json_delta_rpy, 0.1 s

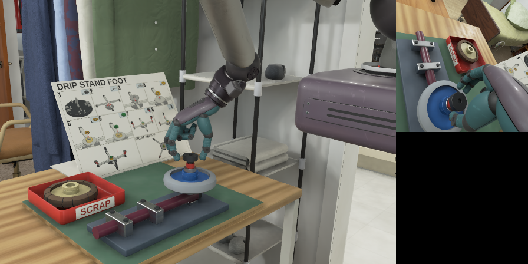R 476 61 148, 0 -1 -100, 68 74 0, 44, tips 15 17 124, 24 76 125, 6 77 126, -10 40 66, -21 39 60. Camera -183 664 447, 70 -66 -26, -68 -73 3

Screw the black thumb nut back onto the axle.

{"arm": {"rotation": {"roll": -0.1, "pitch": 0.1, "yaw": 11.9}}}
